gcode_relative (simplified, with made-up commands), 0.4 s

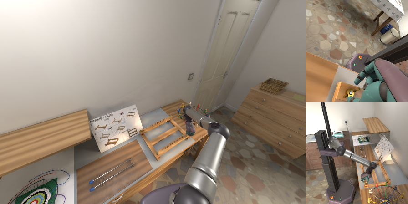R 543 -305 82, 17 2 -98, -98 -13 -18, 16, tips 15 25 124, 15 68 125, 7 43 73, -10 40 64, -21 40 58. Base. Camera 29 136 890, 78 -15 -60, -19 -98 0

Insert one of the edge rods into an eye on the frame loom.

G91 G1 X0.3 Y-0.3 Z1.6 A0.0 B-0.1 C3.3 S15.0
M100 (thumb) -0.7 3.1 0.0
M100 (index) 0.4 -1.2 0.2
M100 (ring) 0.0 0.0 1.2
M100 (little) -0.4 -1.1 0.9
